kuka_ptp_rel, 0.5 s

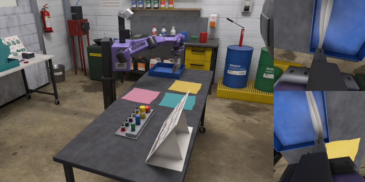R joints 117 -4 56 54 -20 -97 5, 589 19 165, 3 -1 -100, 94 -33 3, 2. L joints 98 24 90 55 -47 -117 -39, 649 188 165, 3 -1 -100, -94 33 -4, 2. Torso joints 673. Base. Camera 305 -2227 817, -5 91 -40, 100 5 -2

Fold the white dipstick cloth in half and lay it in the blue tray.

R: PTP_REL {A1 2.86, A2 1.28, A3 -2.51, A4 12.50, A5 -8.28, A6 11.66, A7 3.44}
R: GRIP(0.1)
L: PTP_REL {A1 -4.07, A2 9.64, A3 2.07, A4 16.21, A5 -8.56, A6 8.61, A7 2.02}
L: GRIP(0.0)
